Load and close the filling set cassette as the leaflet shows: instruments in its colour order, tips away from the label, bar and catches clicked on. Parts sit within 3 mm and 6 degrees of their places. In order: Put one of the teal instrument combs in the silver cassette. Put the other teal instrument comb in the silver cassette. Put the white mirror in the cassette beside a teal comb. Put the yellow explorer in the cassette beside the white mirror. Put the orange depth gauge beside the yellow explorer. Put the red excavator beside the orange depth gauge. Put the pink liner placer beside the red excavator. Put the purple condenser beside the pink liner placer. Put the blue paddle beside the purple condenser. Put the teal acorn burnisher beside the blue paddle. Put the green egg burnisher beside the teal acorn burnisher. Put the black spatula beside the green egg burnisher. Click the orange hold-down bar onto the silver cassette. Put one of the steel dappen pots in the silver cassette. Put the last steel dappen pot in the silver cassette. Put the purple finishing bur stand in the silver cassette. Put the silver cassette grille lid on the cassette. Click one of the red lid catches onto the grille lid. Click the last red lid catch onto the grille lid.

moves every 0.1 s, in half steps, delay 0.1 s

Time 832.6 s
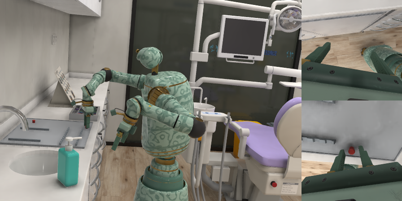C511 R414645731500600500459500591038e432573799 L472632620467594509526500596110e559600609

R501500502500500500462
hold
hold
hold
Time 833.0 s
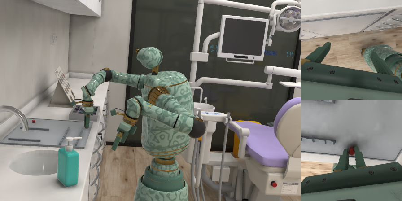C511 R414646731500600500459500591017e432573799 L472632620467594509526500596110e559600609

R502492499
R500460500
R499426505
R490418534500506500500
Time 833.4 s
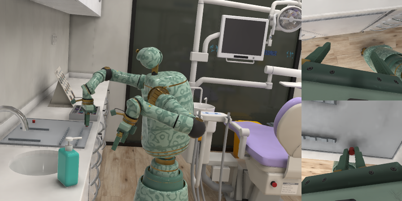C511 R414640731500600500459500591017e432571799 L472632620467594509526500596110e559600609

R482434567500514500500
R474464593500520500500
R470486609500522500500
R470498614502522499500
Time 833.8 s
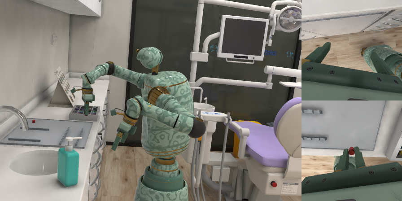C511 R410629746499600499469500595017e435563811 L472632620467594509526500596110e559600609

R469500612502522499500
R469500612502522499500
R470502609502522499500
R474508593500518500500
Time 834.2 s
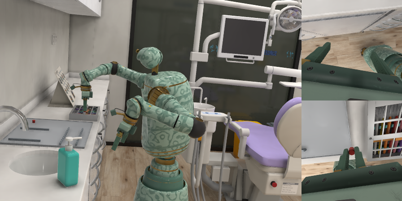C511 R403629770500600500484500599017e441564828 L472632620467594509526500596110e559600609

R480512571500514500500
R490508538
hold
hold
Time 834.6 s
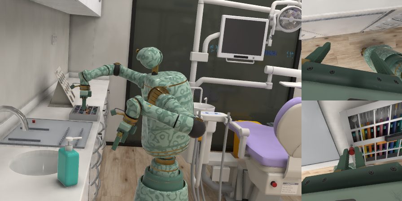C511 R400631782500600499492501600017e446567837 L472632620467594509526500596110e559600609

hold
R500510500501500502500
R499520498
R502520499
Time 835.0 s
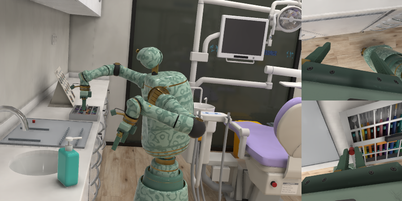C511 R400632782500600500492500600017e446567837 L472632620467594509526500596110e559600609

R502512499
R502508499
R500508500
hold
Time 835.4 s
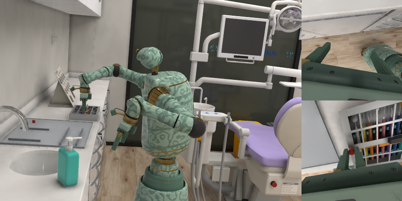C511 R400635782500600500492500600017e445569837 L472632620467594509526500596110e559600609

hold
hold
R503502501
R502508499
R500510500
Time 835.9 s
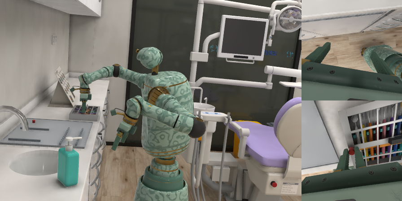C511 R400636782499600500492500600017e445569837 L472632620467594509526500596110e559600609

R501508502
hold
hold
R500506500
R500508500
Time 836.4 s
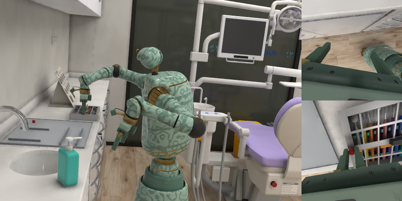C511 R400637782499600500492500600017e445570837 L472632620467594509526500596110e559600609

R501512502
R503516501
R503520501
R501520502
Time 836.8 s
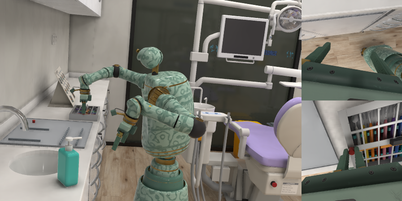C511 R400637782499600500492500600017e445570837 L472632620467594509526500596110e559600609

hold
hold
R503514501
R503506501
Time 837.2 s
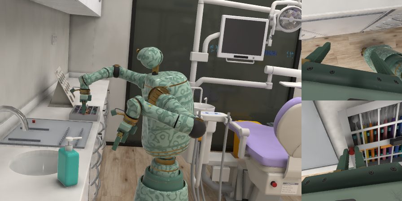C511 R400637782499600500492500600017e445570837 L472632620467594509526500596110e559600609

R503500501
R503496501
R503494501
hold
hold
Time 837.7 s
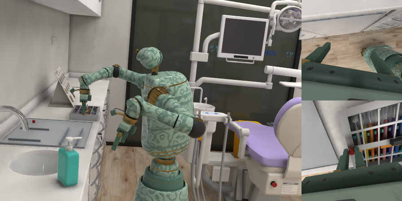C511 R400637782499600500492500600017e445570837 L472632620467594509526500596110e559600609

R503494501500500500514
hold
hold
hold
R498484501
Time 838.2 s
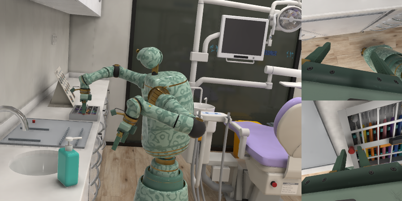C511 R400637782499600500492500600031e445570837 L472632620467594509526500596110e559600609

R498452501
R481438507501504502500
R455450518500512500500
R431476525499518498508
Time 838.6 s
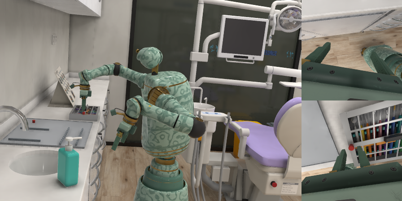C511 R398629782499600500493500600031e446566837 L472632620467594509526500596110e559600609

R417500529500520500500
R412518532502520499500
R411524535500520500500
R423520530501518502500
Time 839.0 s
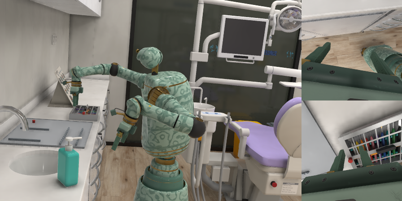C511 R382627788501600500507500600039e441567830 L472632620467594509526500596110e559600609

R437516524501516502500
R458510516501510502500
R481506507
hold
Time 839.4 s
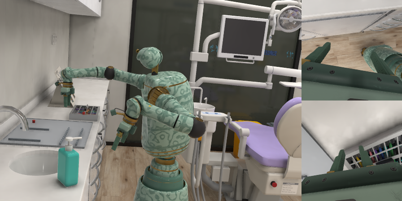C511 R369631793501600500518500598039e436573820 L472632620467594509526500596110e559600609

hold
hold
B501500501
B504500505
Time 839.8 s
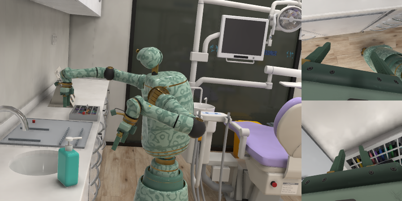C511 R368631794500600500518500598039e436573819 L472632620467594509526500596110e559600609

B509501511
B513502517
B517503523
B521504527
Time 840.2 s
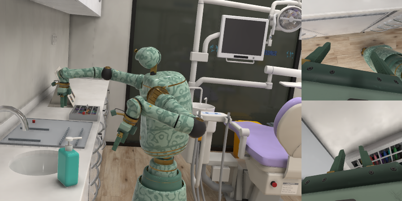C511 R363631788500600500515500599039e430573816 L472632617467594508523500597110e560600609

B524504531
B525504532
B526504534
B526504534
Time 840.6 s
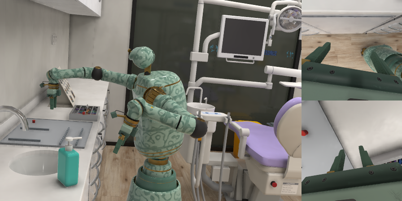C511 R350631770500600500507500600039e414573803 L473632609466594505515500599110e562600609

B525504532
B522504528
B520504526
B516503521
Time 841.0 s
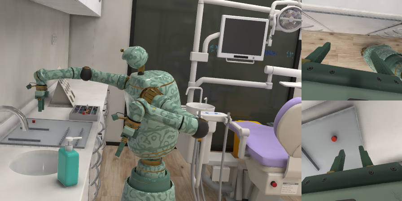C511 R338631750500600500497500600039e399573789 L475632601466594502506500600110e563600609

B512502515
B507501509
hold
hold
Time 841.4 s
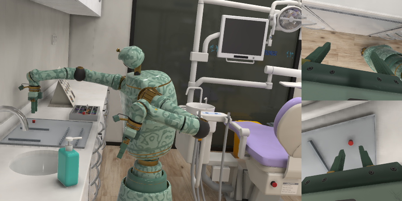C511 R332631739500600500493500600039e391573781 L476632596466594500501500600110e564600609

hold
hold
R500522500
R500544500
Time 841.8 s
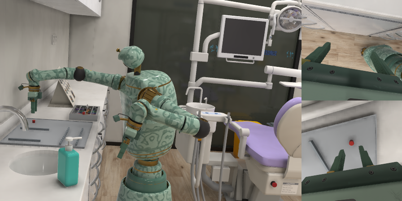C511 R332631738500600500493500600039e391573781 L477632596466594500501500600110e564600609

R500554500
R500548500
R502540499
R502532499
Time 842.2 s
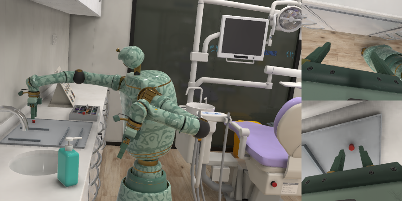C511 R332641738501600500492500600039e391578780 L477632596466594500501500600110e564600609

R502518499
R500506500
hold
R501500502
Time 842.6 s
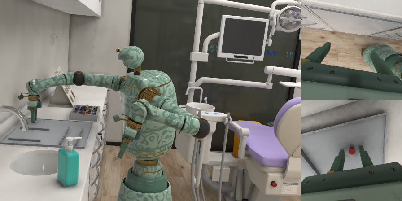C511 R332646738500600500493500600039e390581780 L477632596466594500501500600110e564600609

R501500502500500500462
hold
hold
hold
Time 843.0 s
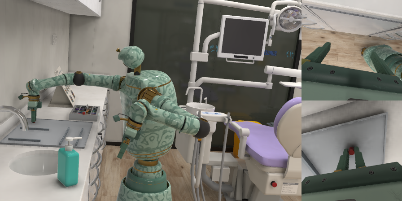C511 R332646738500600500493500600016e390581780 L477632596466594500501500600110e564600609

R500492500
R501460502
R504426507
R520418533
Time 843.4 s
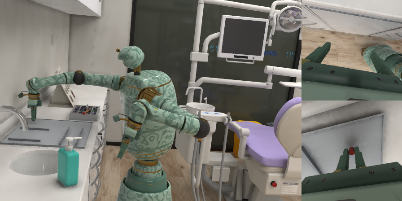C511 R332641739500600500493500600017e391579780 L477632596466594500501500600110e564600609

R536434560
R550462587e527468607
R557486599e536482614
R559500602e544492611
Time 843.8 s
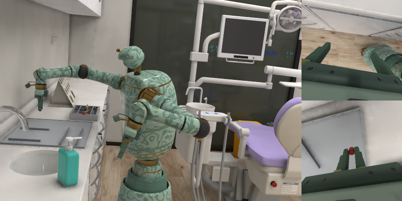C511 R340629752499600500492500600017e394571796 L477632596466594500501500600110e564600609

R559502602
R561500601
R561500601
R558500600
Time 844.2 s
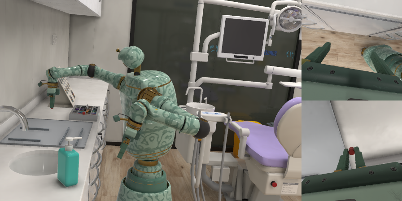C511 R352629773499600500493500600017e405571819 L477632596466594500501500600110e564600609

R558500600
R559500602
R562500603
R561500601
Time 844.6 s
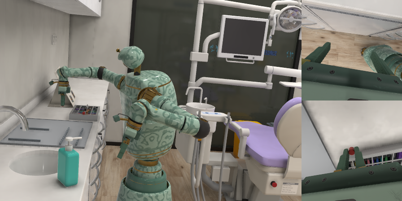C511 R364629794499600500492500600017e420575836 L477632596466594500501500600110e564600609

R559500602
R558500600
R559500602
R558500600
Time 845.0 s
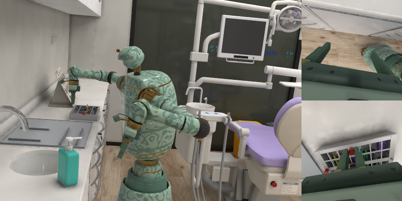C511 R377629815500600500493500600017e438584847 L477632596466594500501500600110e564600609

R558500600
R557500603e575538513
R556502601e570542507
R548508583
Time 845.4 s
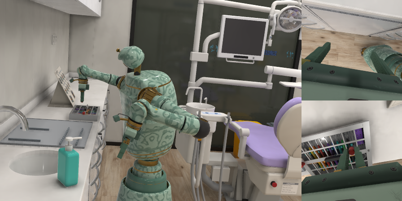C511 R389629836500600499493501600017e455592852 L477632596466594500501500600110e564600609

R536514564
R522512536
hold
R501500502500500500500
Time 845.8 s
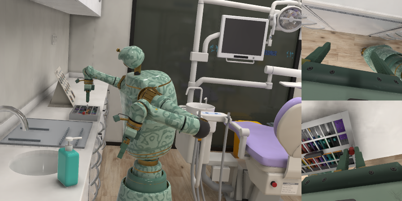C511 R395631847500600500493500600017e464597852 L477632597466594500501500600110e564600609

R500498500
R501500502
R501510502
R501518502499500503500
R501518502
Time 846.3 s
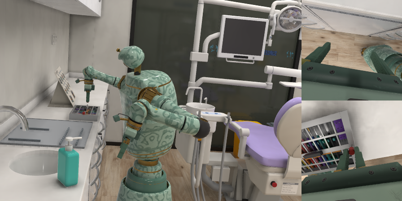C511 R395632847500600500493500600017e464598852 L477632596466594500501500600110e564600609

R501512502
R501510502
R500508500
hold
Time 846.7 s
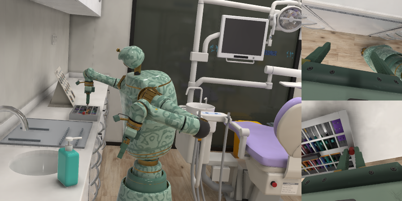C511 R395635847499600500492500600017e465600852 L477632596466594500501500600110e564600609

hold
R503500501
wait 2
R503504501
R503508501
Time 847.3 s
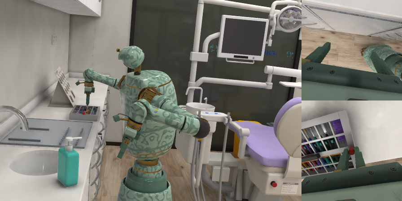C511 R395636847499600500493500600017e466600852 L477632596466594500501500600110e564600609

R502510499e499508498
R502508499e499508498
Re499506498
hold
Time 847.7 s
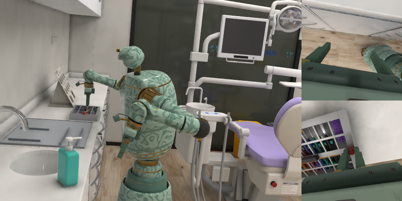C511 R395638847499600500493500600017e466601852 L477632596466594500501500600110e564600609

R503502501
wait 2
R503504501
R503508501
R503512501
R503516501
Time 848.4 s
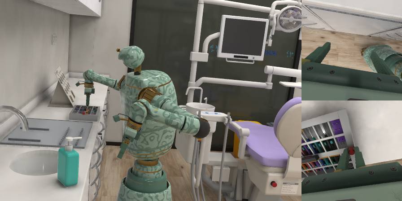C511 R395638847499600500493500600017e466602851 L477632596466594500501500600110e564600609

R503518501
R503520501
hold
R503518501
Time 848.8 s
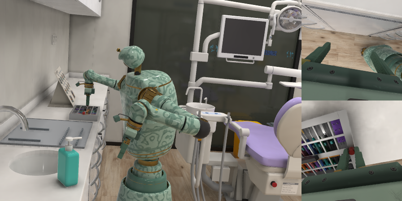C511 R395638847498600500493500600017e466602851 L477633596466594500501500600110e564600609

R503512501
R503506501
R503500501
R503494501
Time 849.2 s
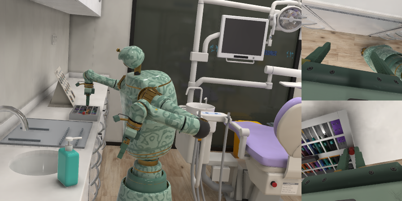C511 R395638847499600500493500600017e466601851 L477632596466594500501500600110e564600609

hold
hold
hold
R500494500500500500514
hold
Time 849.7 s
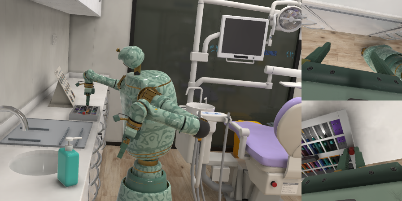C511 R395638847499600500493500600017e466601852 L477632597466594500501500600110e564600609

hold
hold
R502494499
R504460500
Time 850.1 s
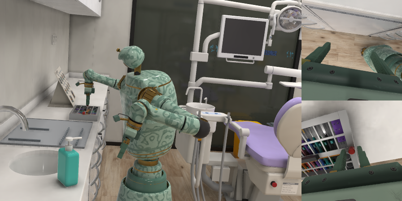C511 R395637847499600500493500600031e466600852 L477632596466594500501500600110e564600609

R511424503500500500540
R534410503500500500540e522440510 Le500502500
R560414503499500498539e551432507
R583422506e575426501
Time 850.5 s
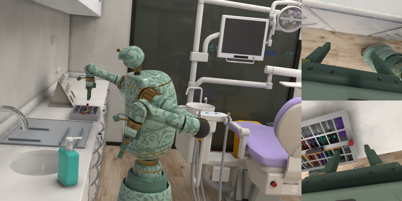C511 R398625848499600500493500600071e467593853 L477632596466594500501500600110e564600609

R591432508e591426492
R583444506501500497500e585430486
R566458505e564440482
R537476503e537462487
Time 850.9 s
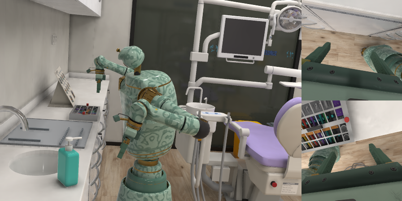C511 R416610849499600500493500600090e484578852 L477632596466594500501500600110e564601609

R514492501
hold
hold
hold
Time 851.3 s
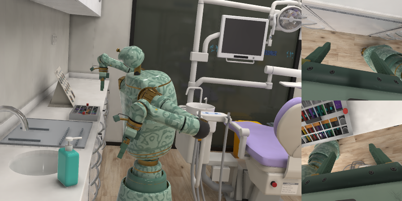C511 R420607849500600500493500600090e489574850 L477632596466594500501500600110e564601609

R500498500
hold
hold
hold
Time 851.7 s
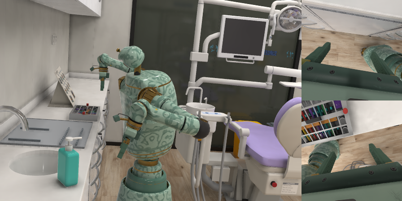C511 R420607849500600500493500600090e489574850 L477632596466594500501500600110e564601609

hold
hold
hold
hold
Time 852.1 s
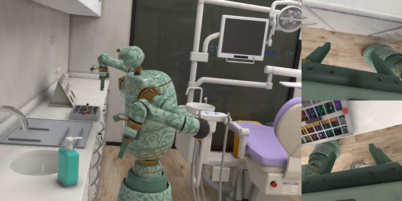C511 R420607849500600500493500600090e489574850 L477632596466594500501500600110e564601609

done
